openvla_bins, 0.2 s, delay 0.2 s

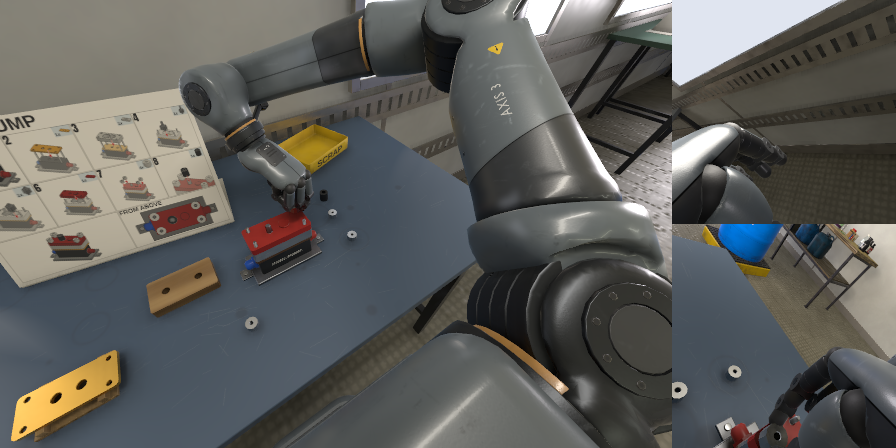R -85 -39 497, -1 67 74, 88 36 -32, 6, tips 16 30 123, 25 61 125, 6 44 65, -13 41 57. L -620 294 103, -1 67 74, 97 17 -14, 96, tips 17 13 122, 29 -106 123, 6 -107 125, -18 -107 121. Base. Camera 1284, 0 -67 -74

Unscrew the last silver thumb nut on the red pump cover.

129 128 129 126 68 61 0 128 128 128 128 128 128 128 128 128 128 129 127 128 128 128 128 128 128 255 128 128 128 128 128 128 128 128 128 128 128 128 128 128 128
